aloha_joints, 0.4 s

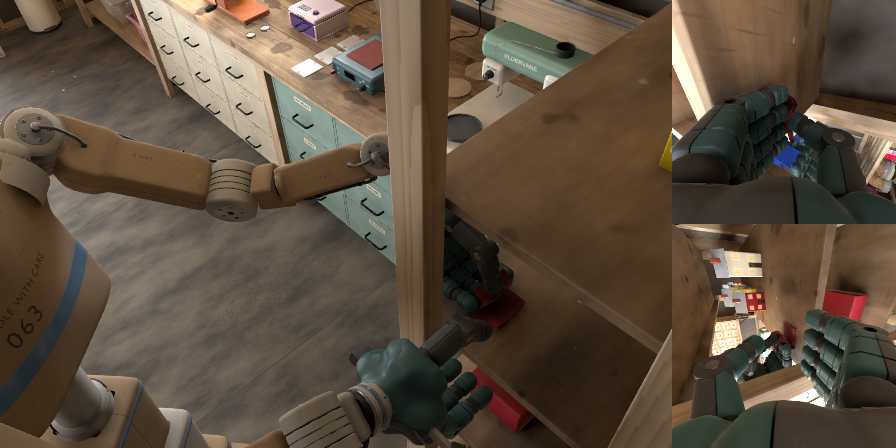R joints 48 14 81 49 -69 154, 772 -53 1311, 64 64 -43, -31 -30 -90, 57, tips 0 -43 181, 43 40 183, 14 40 183, -14 40 183, -43 40 183. L joints 53 19 65 -126 68 -35, 812 112 1266, 60 -60 -53, 38 -37 85, 0, tips 0 17 180, 43 -5 184, 14 -5 184, -14 -5 184, -43 -5 184. Torso joints 717. Camera 722 -489 2055, -15 67 -73, 99 11 -11
[0.927, 0.327, 1.131, -2.203, 1.191, -0.617, 0.00, 0.000, 0.017, 0.180, 0.043, -0.005, 0.184, 0.014, -0.005, 0.184, -0.014, -0.005, 0.184, -0.043, -0.005, 0.184, 0.840, 0.238, 1.417, 0.848, -1.197, 2.685, 0.37, 0.000, -0.043, 0.181, 0.043, 0.040, 0.183, 0.014, 0.040, 0.183, -0.014, 0.040, 0.183, -0.043, 0.040, 0.183, 0.717]

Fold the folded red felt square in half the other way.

[0.926, 0.328, 1.133, -2.202, 1.192, -0.617, 0.00, 0.000, 0.007, 0.177, 0.043, 0.000, 0.182, 0.014, 0.000, 0.182, -0.014, 0.000, 0.182, -0.043, 0.000, 0.182, 0.840, 0.237, 1.418, 0.848, -1.197, 2.685, 0.37, 0.000, -0.043, 0.181, 0.043, 0.039, 0.183, 0.014, 0.041, 0.183, -0.014, 0.039, 0.183, -0.043, 0.040, 0.183, 0.717]
